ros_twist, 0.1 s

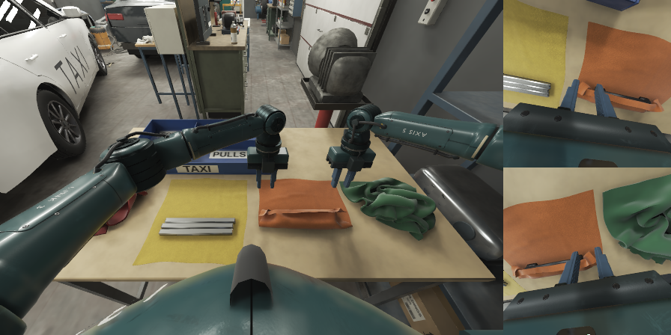R 480 -280 89, -17 0 -99, 0 -100 0, 29. L 477 -44 90, -14 0 -99, 0 -100 0, 30. Base. Head 0 45. Camera 111 0 527, 71 0 -71, 0 -100 0

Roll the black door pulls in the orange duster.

right_twist: {linear: {x: 0.030, y: -0.004, z: -0.008}, angular: {x: 0.00, y: -0.10, z: 0.00}}
right_gripper: {position: 0.029}
left_twist: {linear: {x: 0.029, y: 0.000, z: -0.005}, angular: {x: 0.00, y: -0.09, z: 0.00}}
left_gripper: {position: 0.030}
cmd_vel: {linear: {x: 0.000, y: 0.000}, angular: {z: 0.00}}
head: {pan: 0.00, tilt: 0.00}
